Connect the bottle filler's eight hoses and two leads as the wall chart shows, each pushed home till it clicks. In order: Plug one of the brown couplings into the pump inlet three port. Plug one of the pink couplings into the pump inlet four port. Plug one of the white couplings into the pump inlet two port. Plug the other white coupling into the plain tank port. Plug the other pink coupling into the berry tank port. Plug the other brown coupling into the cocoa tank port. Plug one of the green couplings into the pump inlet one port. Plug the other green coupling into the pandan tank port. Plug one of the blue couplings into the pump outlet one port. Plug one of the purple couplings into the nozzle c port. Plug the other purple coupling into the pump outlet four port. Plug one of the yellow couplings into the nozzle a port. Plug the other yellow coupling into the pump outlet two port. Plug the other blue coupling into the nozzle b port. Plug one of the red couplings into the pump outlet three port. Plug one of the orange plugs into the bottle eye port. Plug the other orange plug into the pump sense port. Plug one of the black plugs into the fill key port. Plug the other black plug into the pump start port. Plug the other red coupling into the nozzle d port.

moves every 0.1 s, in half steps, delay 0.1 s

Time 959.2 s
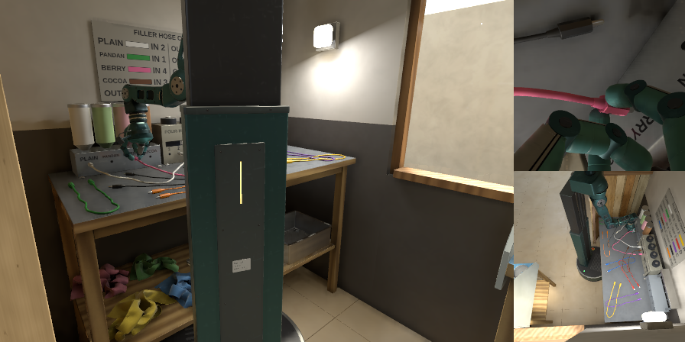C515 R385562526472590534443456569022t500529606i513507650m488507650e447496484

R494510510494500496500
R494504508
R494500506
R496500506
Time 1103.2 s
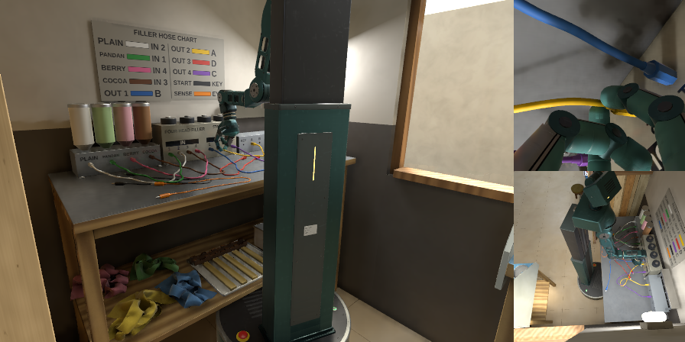C515 R462565592473591532442458570017t500529606i509505652m491505652e507498534

Ri484491490
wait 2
R496500498
R490500498
R488500500
R490498504
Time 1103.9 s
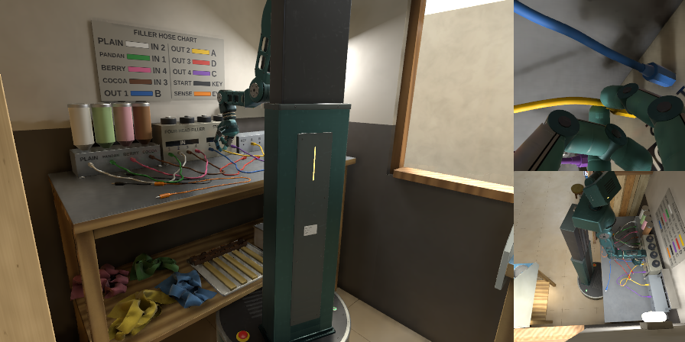C515 R461565591474591532442458570017t500529606i509505652m491505652e507498534

R490498506502500502500
hold
hold
hold
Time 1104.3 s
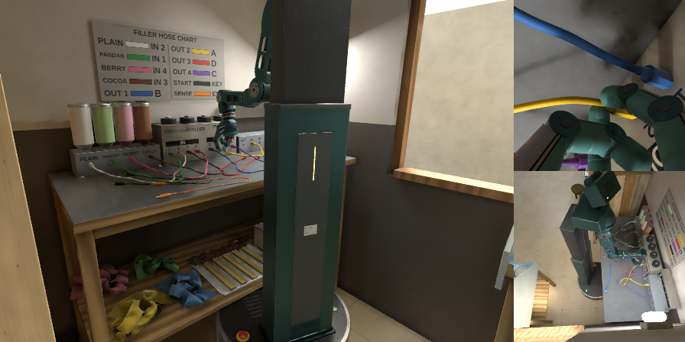C515 R461565591474591533442458570017t500529606i509505652m491505652e507498534

R494498506
R494498508
hold
hold
R494498510
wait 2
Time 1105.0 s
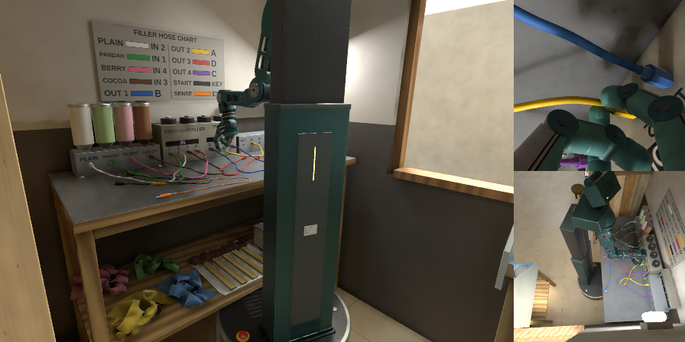C515 R461565591474591532442458570017t500529606i509505652m491505652e507498534

R492498508
R492498510500500502500
R487498516496500506500
R481496523494500510500
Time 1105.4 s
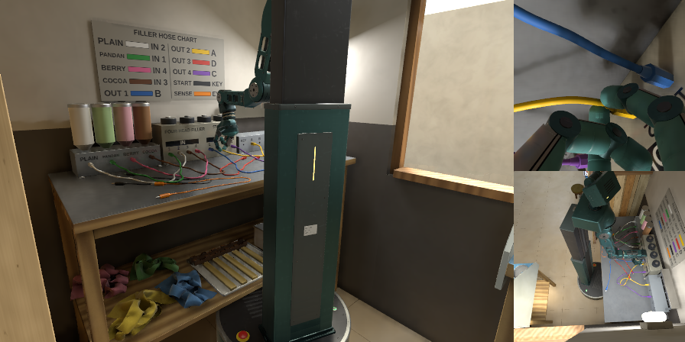C515 R461565591473591531443459571017t500529606i509505652m491505652e506498534

R477496527502500504500
R471494531510500496500
R467494533514500491500
R467492537514500491500
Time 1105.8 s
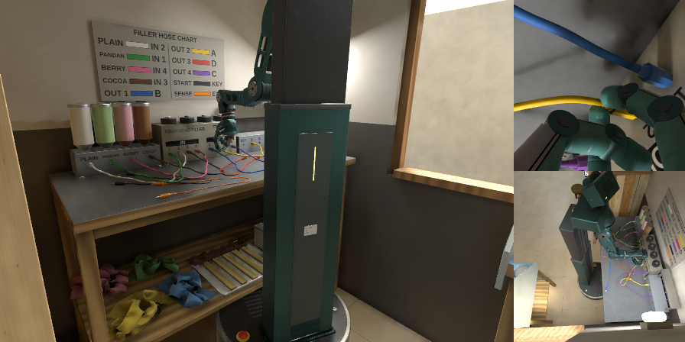C515 R460565592475592531442460571017t500529606i509505652m491505652e505497536

R467492539508498502500
R466492543499498514500
R466492545497500520500
R464492545497500518500
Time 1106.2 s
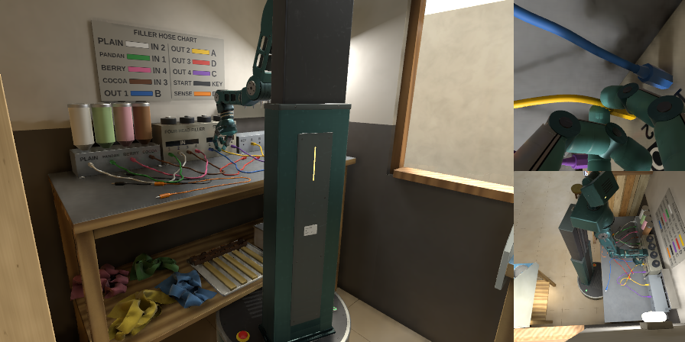C515 R460565593476592529441462571016t500529606i509505652m491505652e503497538

R467494537506500504500
R465496535516500495500
R465496535
R469496535506498506500
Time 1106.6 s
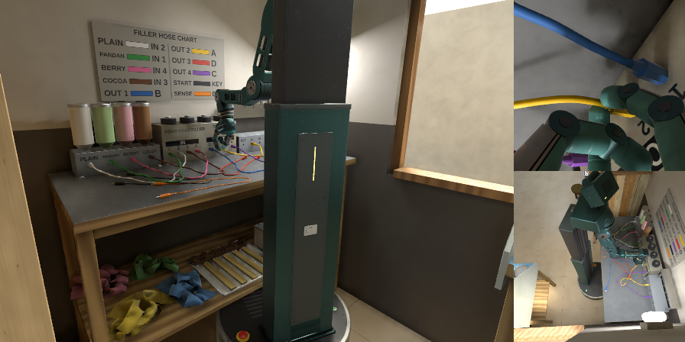C515 R460565593477592531441461571017t500529606i509505652m491505652e503496538

R477498525
R485500515
R490502508
R494502502
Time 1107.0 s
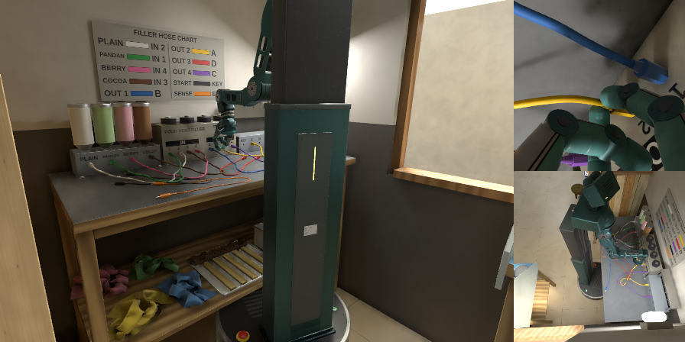C515 R460565593474591531442459570017t500529606i509505652m491505652e504497537

R494504502
R494502504
hold
hold
Ri501500498m500500498
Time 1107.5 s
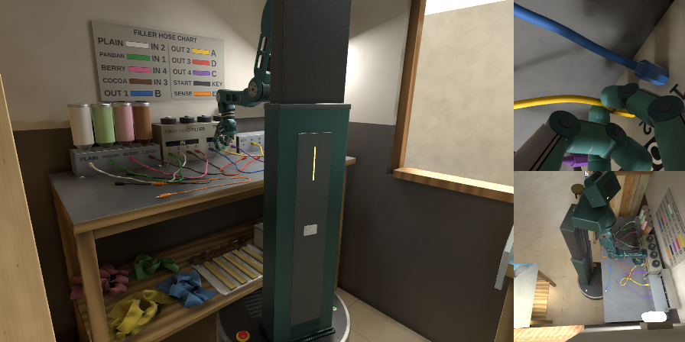C515 R460565593474591532442458570017t500529606i509505652m491505652e506498535

Ri511507499m489507499
hold
Ri511507498m489507498
Ri507504501m489506500
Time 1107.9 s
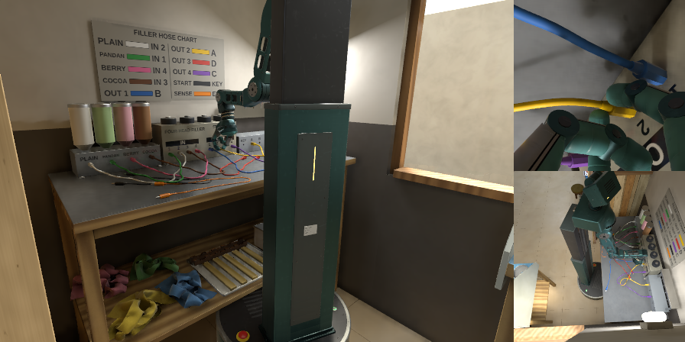C515 R459565593473591533442458570028t500529606i516509651m484509651e505498535

Ri503501502m496502502
Ri500500502m501500502
Ri498499501m504498502
hold
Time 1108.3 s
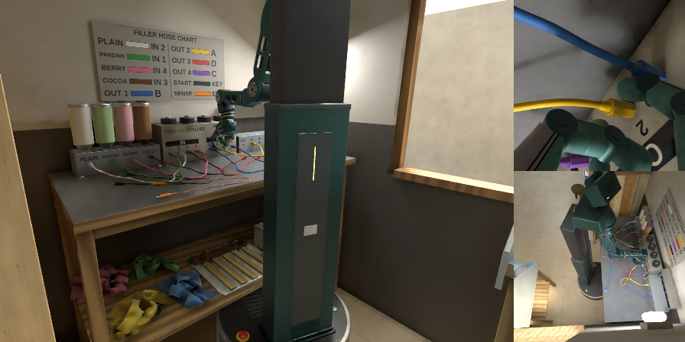C515 R459565593473591533442458570038t500529606i522513652m476514652e505498535

hold
hold
R514480493508504506500
R534464487514510511500
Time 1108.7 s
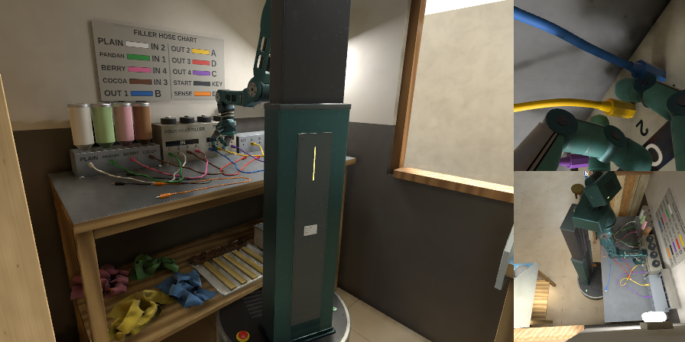C515 R459565593473591533442458570034t500529606i521512652m479512653e505498535

R564466496512522508500
R588476513506536504500
R599486520500544502500
R603492522498548500500
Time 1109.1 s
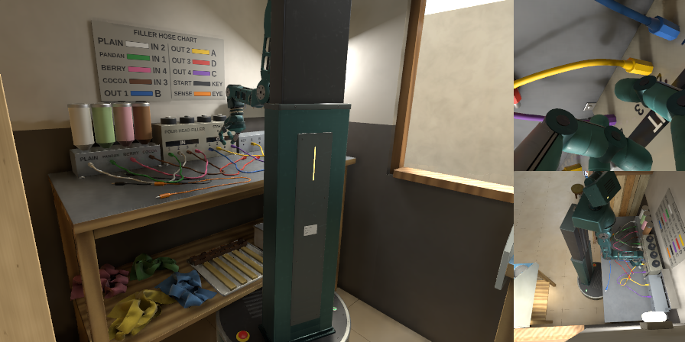C515 R472558593474586544457449574034t500529606i521512652m479512653e514500526

R603496518498550500500
R606498508498550500500
R606498498498550500500
R606498492498550498500
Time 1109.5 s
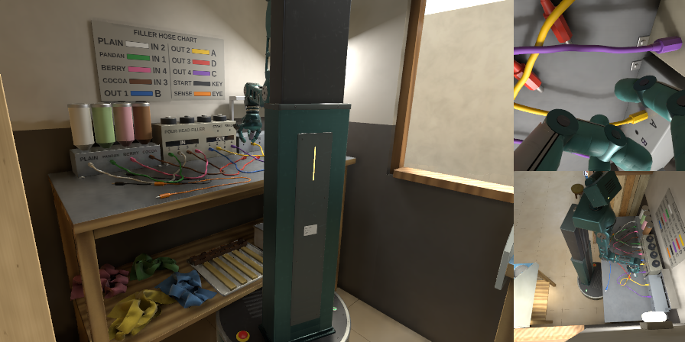C515 R495557597490587548487451586034t500529606i521512652m479512653e519501521

R605500484498552498500
R601500476498554500500
R597500466498554500500
R596500460498554500500
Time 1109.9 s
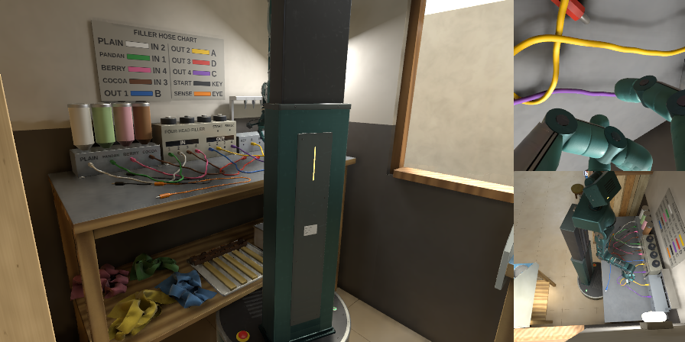C515 R519556594509588547521452585034t500529606i521512652m479512653e520501516

R592500451496556500500
R586500443496556500500
R580504435496558500500
R575510429496560500500
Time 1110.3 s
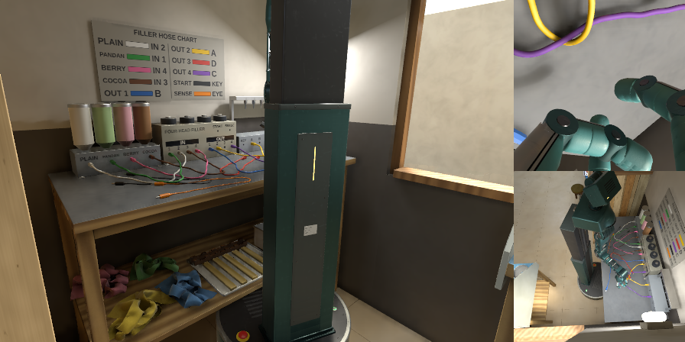C515 R539556583526589537554455570034t500529606i521512652m479512653e518501510

R565516424496558500500
R555520424496556502500
R542518438498546500500
R530514457498532500500
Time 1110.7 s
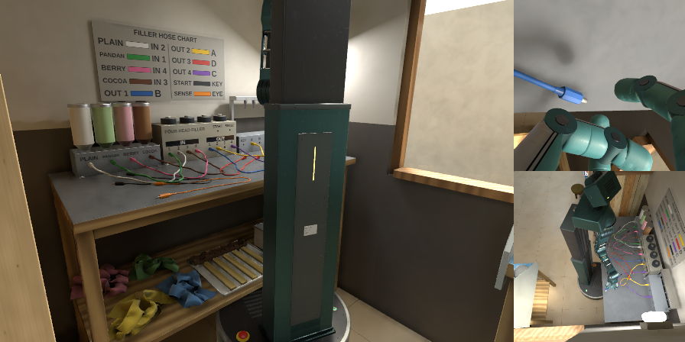C515 R554560566537590520580457541034t500529606i521512652m479512653e513500505

R515508479498516500500
R504502494
hold
hold
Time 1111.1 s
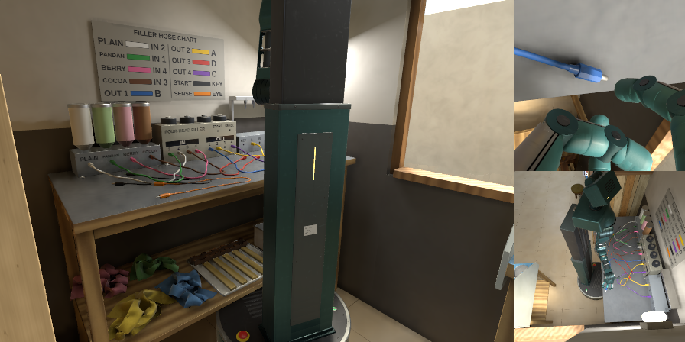C515 R558562560540591514586458529034t500529606i521512652m479512653e510499505

R494516498
R488534496
R488542496
R492542498
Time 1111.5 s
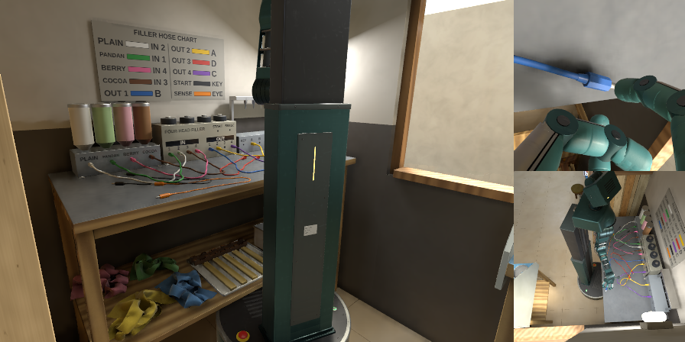C515 R557566559540591514586458529034t500529606i521512652m479512653e510499504

R496536498
R498528500
R500514500
R500504500
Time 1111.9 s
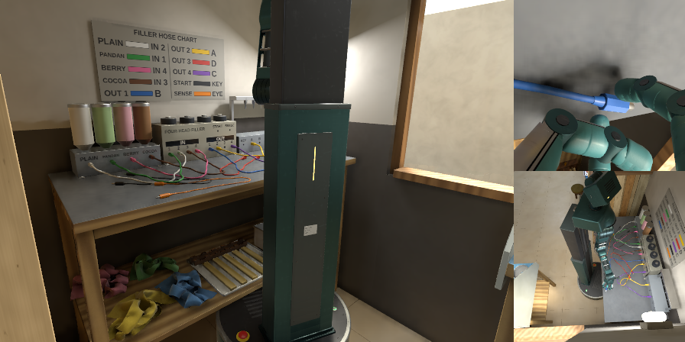C515 R556574559540591514586458530034t500529606i521512652m479512653e510499504

hold
hold
Ri485491498m516491497
Ri477487487m523487486
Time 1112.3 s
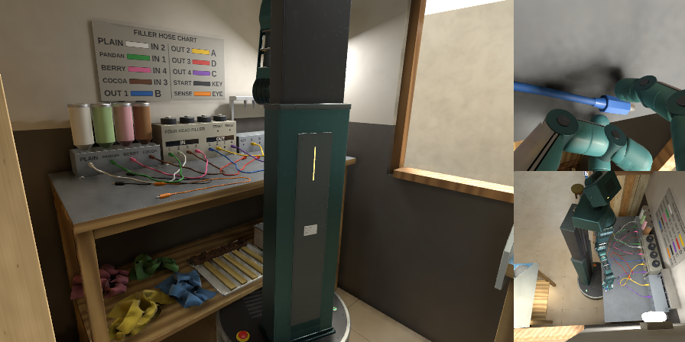C515 R556574559540591514586458530034t500529606i520512652m480512653e510499504

Ri477487486m523487486
Ri477487484m522487484
Ri478487484m522487484
hold
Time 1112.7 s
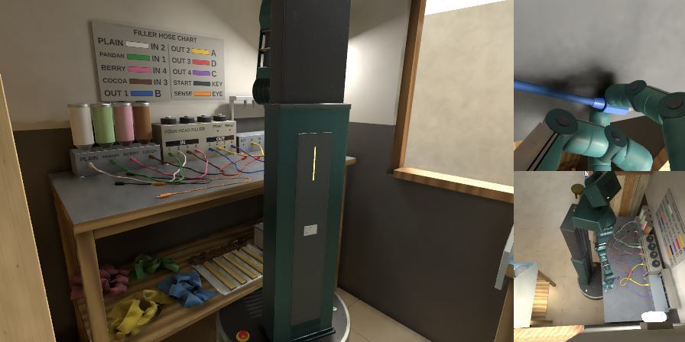C515 R556574559540591514586458530022t500529606i513507650m488507650e510499504

hold
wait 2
R500474502500500498500
R498448504500498496500
R489434518502488492500
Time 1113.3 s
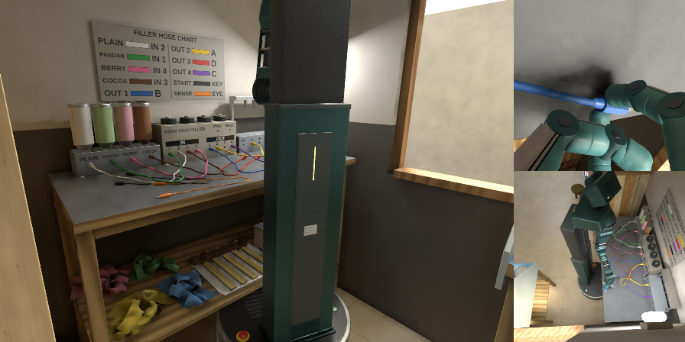C515 R556572559541590514585457529022t500529606i513507650m488507650e510499503

R479432535504476488500
R468442559509462486500
R461456579511450486500
R457468590509444486500
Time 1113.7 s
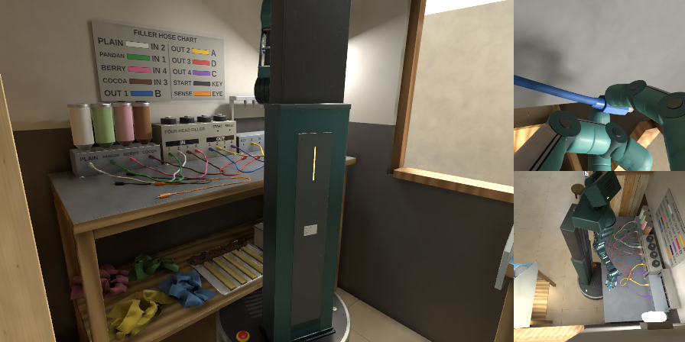C515 R552558567544586524576449542022t500529606i513507650m488507650e512499500

R457478592506442490500
R456488594506440496500
R456494594504440500500
R456498596500442500500
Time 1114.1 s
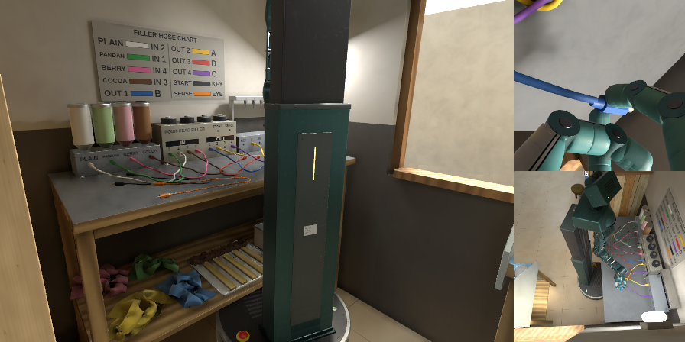C515 R542552587535581547548442566022t500529606i513507650m488507650e518500507

R458502599498442500500
R460508599494442502500
R460514599490440504500
R458518599488440502500
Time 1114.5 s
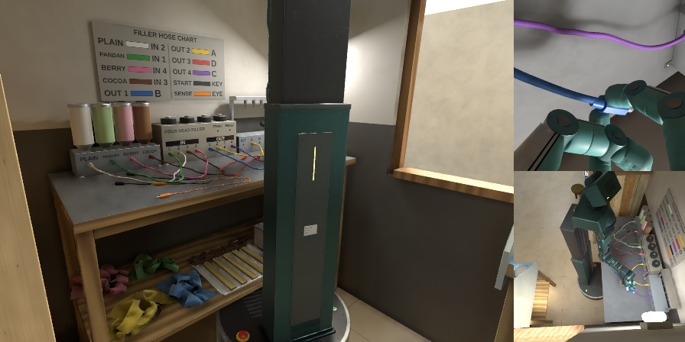C515 R532553609511582556515443581022t500529606i513507650m488507650e521500526

R458520595486442499500
R463518571488444498500
R468516541492448498500
R471516521496452500500
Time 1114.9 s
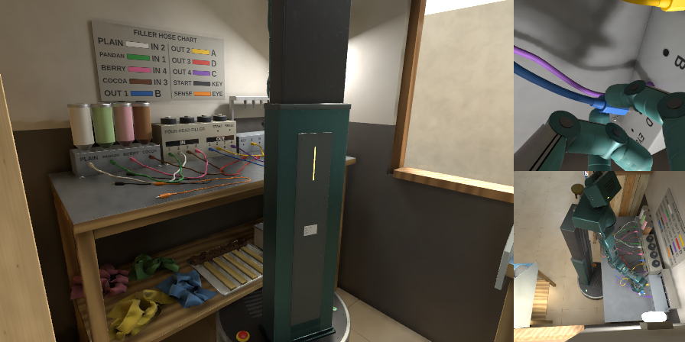C515 R523557628488587547478451584022t500529606i513507650m488507650e522494550

R473514513496454500500
R478514509496458498500
R482512509498466498500
R490506508500480498500
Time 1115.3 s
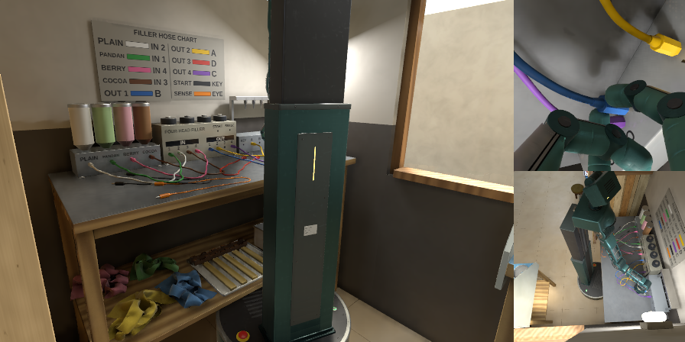C515 R517561632474589538450454573022t500529606i513507650m488507650e521490558

hold
R500498500500500500500
hold
R500500498
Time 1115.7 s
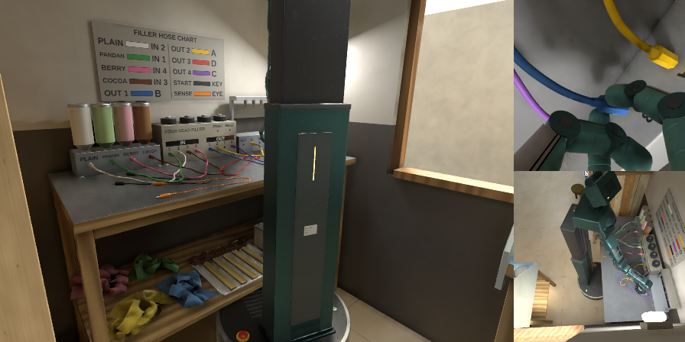C515 R515561633471589535443455569022t500529606i513507650m488507650e521489560

hold
R498504502
R494508508498498498500
R492512510496498496500
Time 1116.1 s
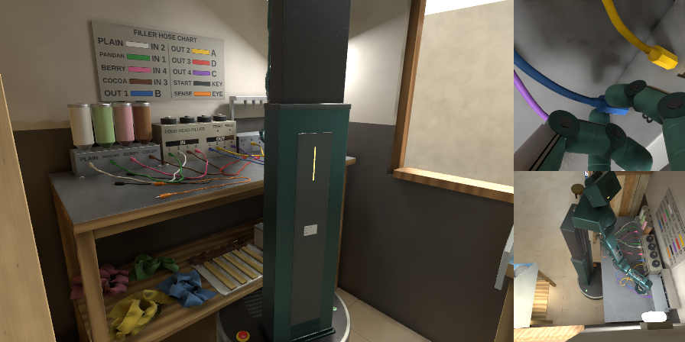C515 R515562633471589535443455569022t500529606i513507650m488507650e521489560

R494512510494498496500
R494510508
R494504508
R494500506
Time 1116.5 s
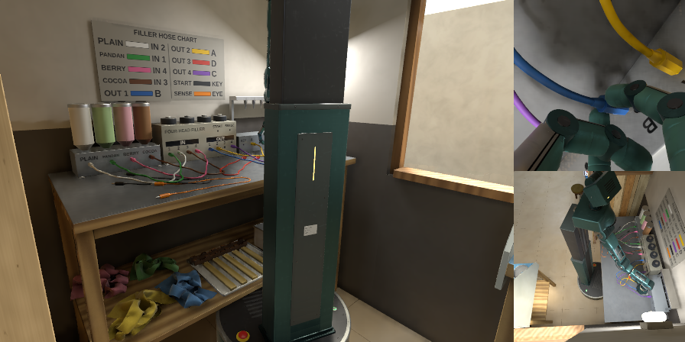C515 R514564635473591532441458569022t500529606i513507650m488507650e519486565

R496500506
R496500506
R496500506
R496500506496500504500
